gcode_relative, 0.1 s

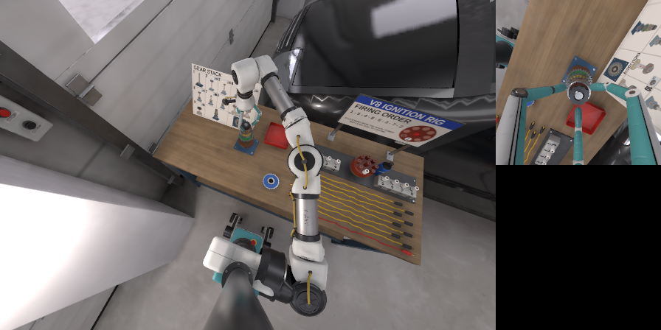R 621 202 223, 0 -1 -100, 100 -4 0, 55, tips 0 -34 200, 29 16 200, -29 17 200. Camera 168 19 926, 33 13 -93, 35 -94 0

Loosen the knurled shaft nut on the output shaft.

G91 G1 X0.4 Y0.0 Z0.0 A0.0 B-0.2 C-11.8 S54.8
